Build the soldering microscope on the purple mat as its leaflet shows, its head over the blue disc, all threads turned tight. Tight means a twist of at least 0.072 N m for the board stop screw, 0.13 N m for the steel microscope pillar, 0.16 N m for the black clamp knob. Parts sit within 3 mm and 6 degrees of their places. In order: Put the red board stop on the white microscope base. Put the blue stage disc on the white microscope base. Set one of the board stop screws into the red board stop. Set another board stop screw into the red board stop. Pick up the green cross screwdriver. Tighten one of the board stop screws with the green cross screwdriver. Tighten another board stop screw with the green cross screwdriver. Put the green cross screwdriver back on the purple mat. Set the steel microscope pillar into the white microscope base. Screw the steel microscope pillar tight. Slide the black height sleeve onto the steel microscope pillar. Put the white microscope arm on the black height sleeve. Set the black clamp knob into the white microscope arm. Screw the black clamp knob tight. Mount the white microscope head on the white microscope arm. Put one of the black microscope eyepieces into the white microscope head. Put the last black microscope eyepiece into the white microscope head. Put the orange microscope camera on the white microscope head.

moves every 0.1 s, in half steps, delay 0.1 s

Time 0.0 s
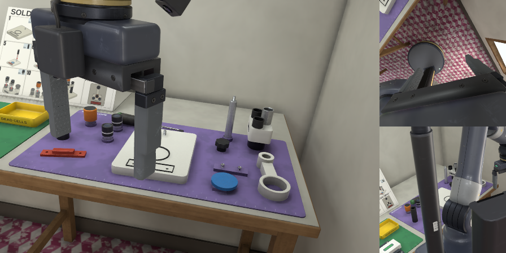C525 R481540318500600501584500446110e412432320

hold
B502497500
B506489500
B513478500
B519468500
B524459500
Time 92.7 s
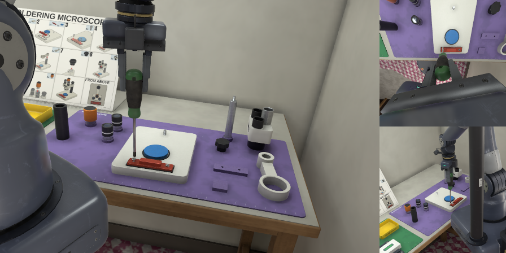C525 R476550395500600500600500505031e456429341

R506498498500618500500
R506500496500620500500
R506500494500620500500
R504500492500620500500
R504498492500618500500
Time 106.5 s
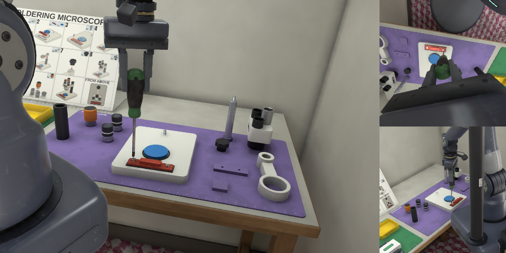C525 R477549392499600500408499461031e455428339

R504498504502388500500
R502498504502388500500
R502498504500388500500
R500500506500388500500
R498500506500388500500
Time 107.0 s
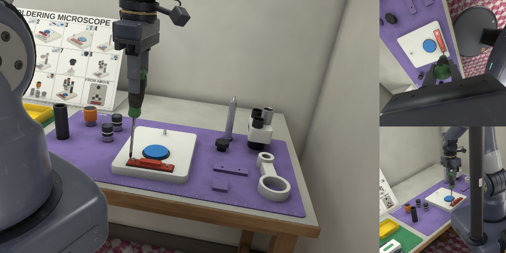C525 R478549393500600500491500400031e456429340

R498500504500386500500
R496498504500386500500
R496498504500386500500
R496500502500386500500
R494500500500386500500
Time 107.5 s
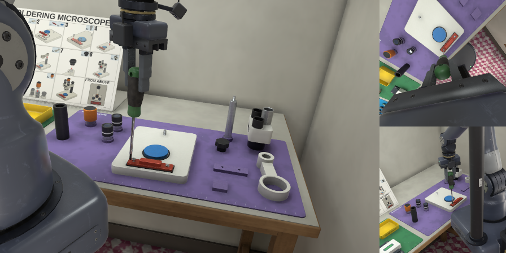C525 R477549395499600500583501444031e456429341

R494498498500388500500
R494498496500386500500
R494500496500384500500
R494500496500384500500
R496498494500384500500
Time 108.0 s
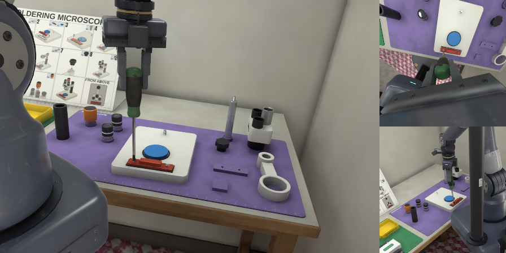C525 R476549395499600500589501545031e455429340

R498498492500388500500
R500500492500396500500
R500504496500434500500
R500506498
R500508498500496500500
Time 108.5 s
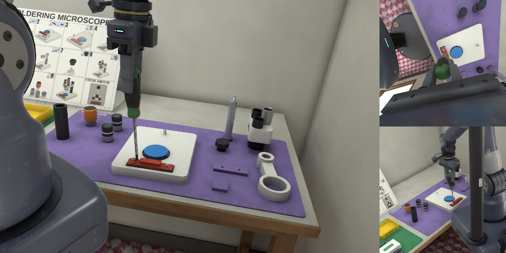C525 R475550393500600500517500599031e455429340

R500506500500508500500
R502504502502548500500
R502502504502590500500
R504502504500610502500
R504504504500616502500
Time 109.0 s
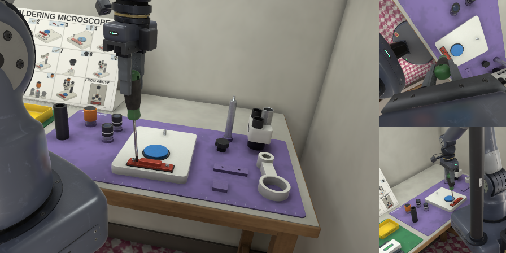C525 R475551394500600501547499588031e455429341

R504504502500616502500
R504504500498618502500
R504504498498616504500
R504504496500616504500
R502504496500616506500
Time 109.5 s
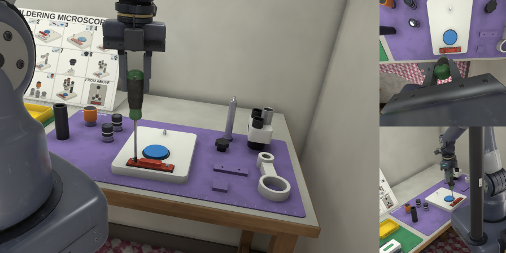C525 R477551395502600501600498501031e456429342

R502504496500616506500
R504504496500614502500
R504504494502614502500
R502504494502614502500
R502504494502614502500
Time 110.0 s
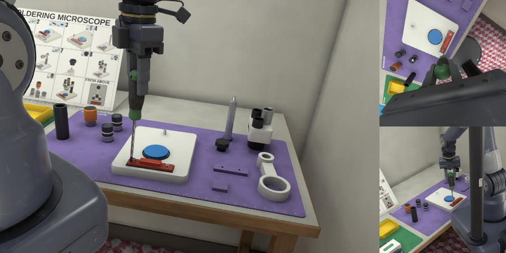C525 R478551394501600499548499412031e456429342

R500504494502614502500
R498504494504614502500
R498504494502614500500
R496504494502618500500
R496504494502614500500
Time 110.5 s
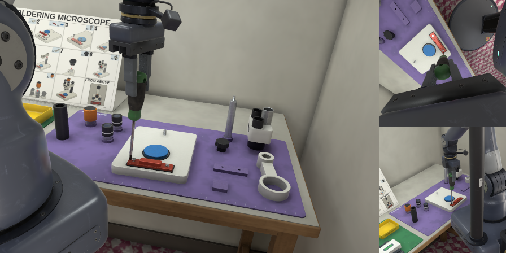C525 R478551392499600499446499416031e456429341

R496504498502614498500
R496504500502616498500
R496504500502608498500
R498504498502568500500
R502504500
